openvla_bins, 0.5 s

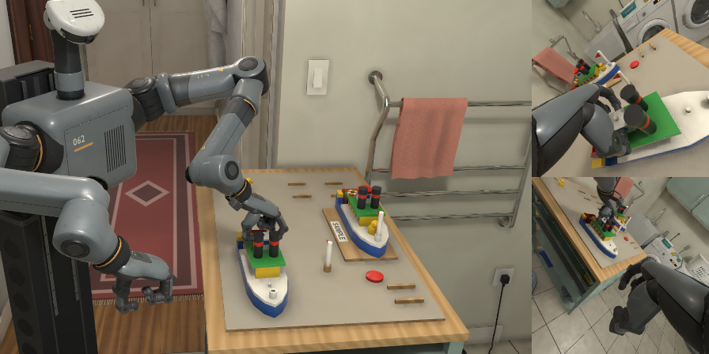R -213 231 1038, -4 91 42, 85 -20 49, 18, tips 17 22 108, 26 70 109, 6 44 75, -13 41 67. L -7 156 1413, -4 91 42, -92 13 -36, 17, tips 17 -23 108, 26 -68 108, 6 -45 64, -14 -43 57. Base. Camera 1711, 4 -90 -42

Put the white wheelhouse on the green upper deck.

128 128 128 128 128 128 49 128 128 128 128 128 128 128 128 128 128 128 128 128 128 129 128 128 128 48 127 134 129 129 120 131 128 128 128 128 128 128 128 128 128
